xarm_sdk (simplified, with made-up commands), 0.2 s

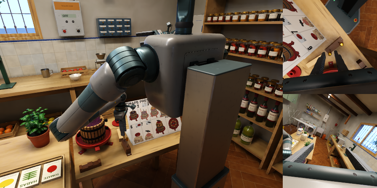R 562 -137 1437, 39 92 -7, 87 -34 35, 128. L 387 112 884, -3 -4 -100, -74 67 0, 35. Base. Camera -385 484 1528, 76 -51 -40, -56 -83 -1
right.set_servo_cartesian([561.5, -136.9, 1436.7, 101.4, -69.1, 146.6])
right.set_gripper_position(850)
left.set_servo_cartesian([387.5, 112.3, 883.8, -180.0, -2.8, -132.3])
left.set_gripper_position(235)
base.move(0.0, 0.0, 0.0)

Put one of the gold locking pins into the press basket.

right.set_servo_cartesian([561.4, -136.9, 1436.8, 101.3, -69.0, 146.7])
left.set_servo_cartesian([387.5, 112.3, 876.1, -179.9, -2.7, -132.3])
base.move(0.1, 0.0, 0.0)
